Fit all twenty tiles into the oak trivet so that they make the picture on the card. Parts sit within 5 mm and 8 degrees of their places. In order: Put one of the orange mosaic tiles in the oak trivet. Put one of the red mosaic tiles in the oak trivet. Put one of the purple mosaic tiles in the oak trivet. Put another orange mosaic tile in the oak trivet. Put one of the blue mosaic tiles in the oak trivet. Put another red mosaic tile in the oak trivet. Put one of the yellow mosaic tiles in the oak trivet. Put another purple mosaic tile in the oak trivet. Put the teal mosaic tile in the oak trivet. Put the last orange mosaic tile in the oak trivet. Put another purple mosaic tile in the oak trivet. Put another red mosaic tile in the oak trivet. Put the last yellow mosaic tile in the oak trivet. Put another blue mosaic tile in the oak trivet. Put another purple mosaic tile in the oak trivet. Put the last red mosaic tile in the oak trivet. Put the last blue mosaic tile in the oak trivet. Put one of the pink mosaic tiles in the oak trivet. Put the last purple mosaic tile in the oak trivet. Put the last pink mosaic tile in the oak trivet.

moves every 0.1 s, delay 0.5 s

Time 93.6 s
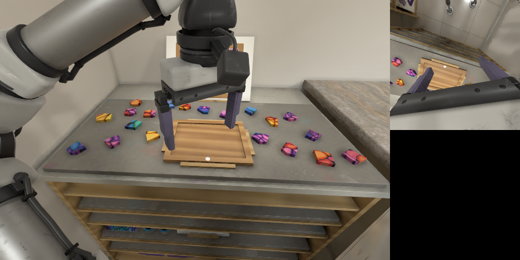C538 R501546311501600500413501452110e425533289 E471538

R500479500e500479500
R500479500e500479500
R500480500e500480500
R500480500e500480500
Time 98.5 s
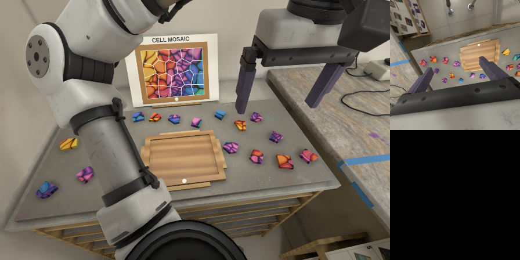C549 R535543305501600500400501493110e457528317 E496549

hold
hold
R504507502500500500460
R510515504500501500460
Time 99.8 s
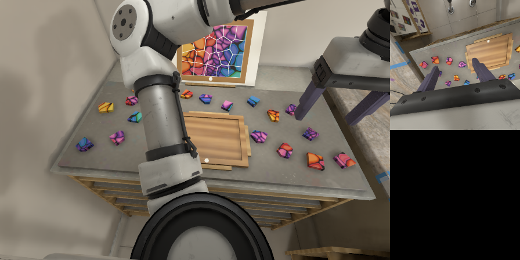C553 R558560304500600500401500512071e476533329 E505553

R530548511501504499500
R530548511501504499500
R531548511500503499500
R531547511500503499500
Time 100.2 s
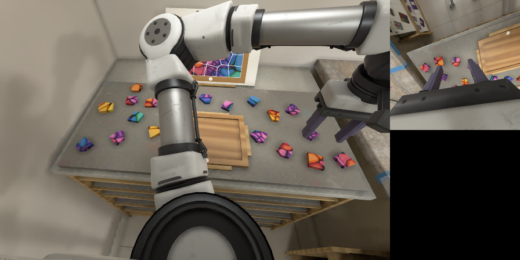C553 R571581309499600499402499518060e485541334 E505553

R529544511500503499500
R524536509500503499500
R518528507
R511517505501501500500
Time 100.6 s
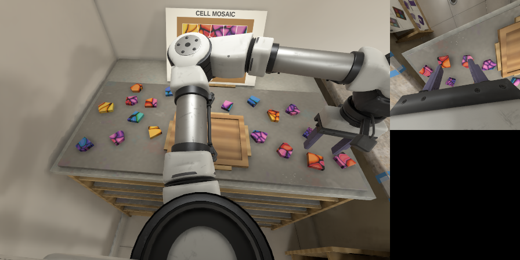C553 R584602313500600500403500523060e496551338 E505553

R505508502
R502502501
R501500500500500499500
R500500500
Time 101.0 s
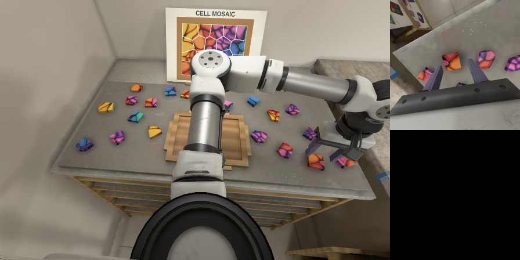C553 R595619317500600499404500527060e506560340 E505553

hold
hold
hold
hold
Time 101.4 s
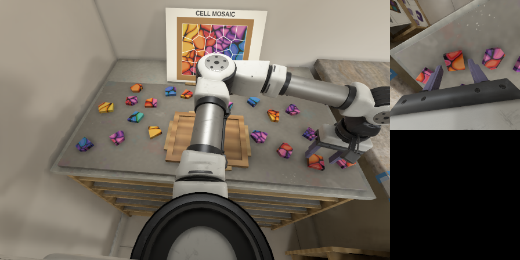C553 R597623318500600500404500528060e510563340 E505553

R500503500
R500506499
R500508499
R500508500
R500507501
R500504501500500500481
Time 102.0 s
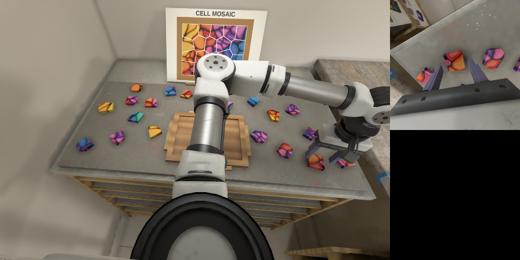C553 R597623318500600500404501528060e509563340 E505553

R500501500
R500500499
hold
R500500499
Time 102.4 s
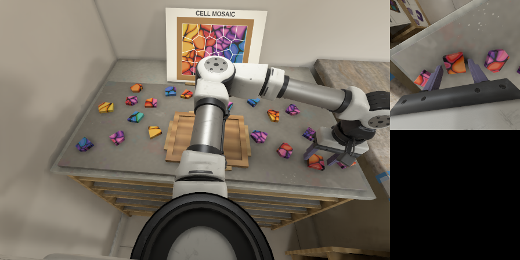C553 R597626318500600500404500528060e509564340 E505553

hold
R500500500500500500494
hold
hold
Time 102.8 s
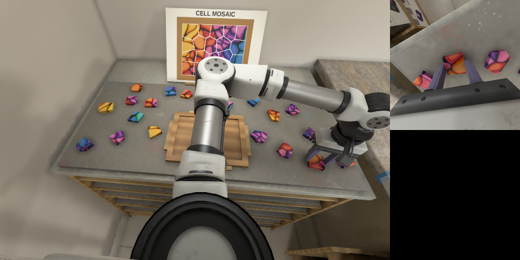C553 R597627318500600500404500528046e509565340 E505553

R500495500
R499488500
R492483501
R483481503500499500500
R469480506499498500500
R457482508499497500500
R448488509500497500500
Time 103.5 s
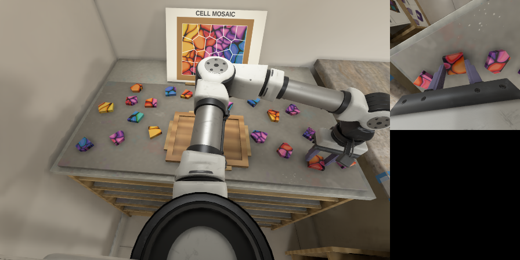C553 R597626318500600500404501528045e509564340 E505553

R443495509500497501500
R441499509500497501500
R441500508500497501500
R441500507499497501500
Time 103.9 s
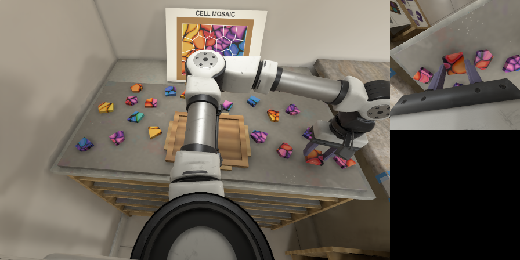C553 R587617320501600499403501526045e495559340 E505553

R441500507499497501500
R441500506500497500500e442510468
R441501505500497500500
R441501504500497501500
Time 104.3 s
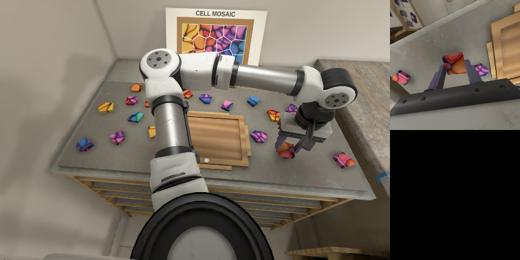C553 R566615323501600500402501522045e476559337 E505553

R441500503500496501500
R441500503500496501500
R442501502500497500500
R443504501499497500500
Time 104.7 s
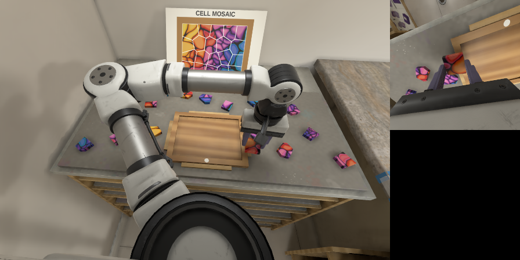C553 R540615326501600500402501517045e449562325 E505553

R446507501499497501500
R455510501500498501500
R466511501500498501500
R479509501
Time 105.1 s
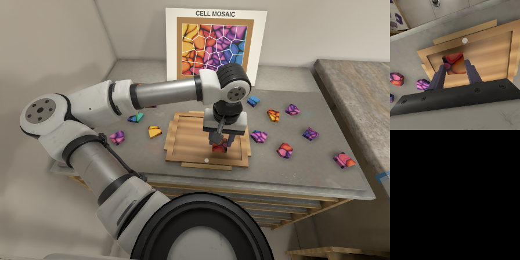C553 R515615327501600500401501512045e427565305 E505553

R490505500
R497502500
R499501500
hold
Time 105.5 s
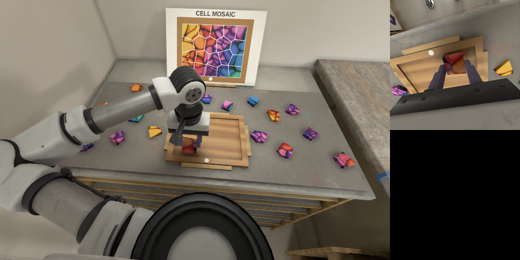C553 R492618328501600499400501508045e414571282 E505553

hold
hold
hold
hold
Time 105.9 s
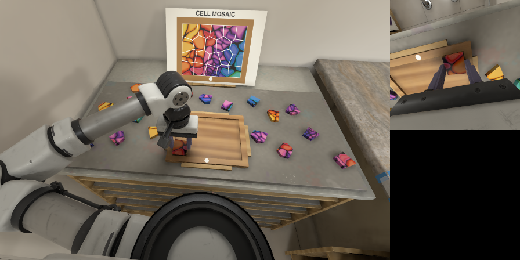C553 R486621328500600499400500507045e413572276 E505553

R500500502501499500500
R500500504
R500500503
R500502502
R500504501
R500504500
R500504500
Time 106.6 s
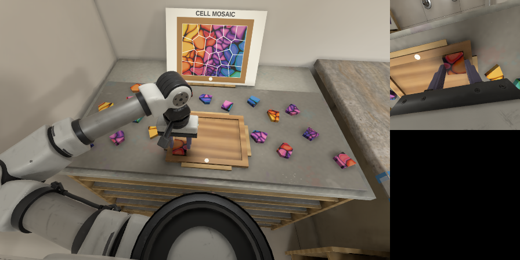C553 R486621329500600500400500506045e413573276 E505553

R500504500
R499505500
R499505499
R499504499
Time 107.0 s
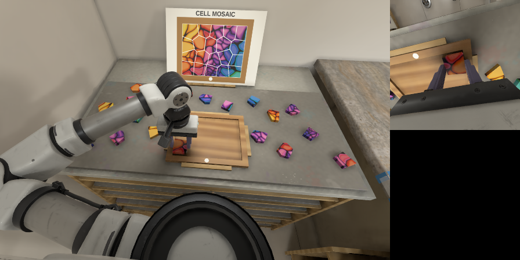C553 R486622329500600500400500506045e413573277 E505553

R499503499500500499510
R500501500500500499507
R500500500500500500500
hold
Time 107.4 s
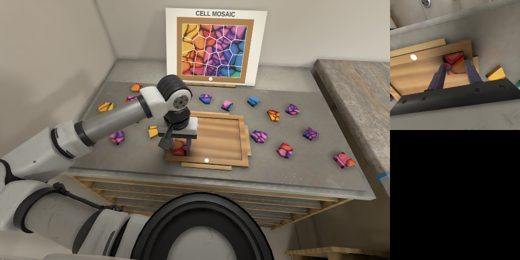C553 R486624329500600500400500506045e413574276 E505553

hold
hold
hold
hold
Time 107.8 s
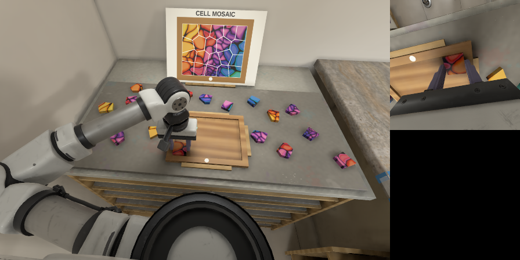C553 R485625329501600500400501506055e412575275 E505553

R500495500
R502488500500500500509
R509483500500502500500
R519482499500504500500
R534484498500507500500
R547488497500510500500
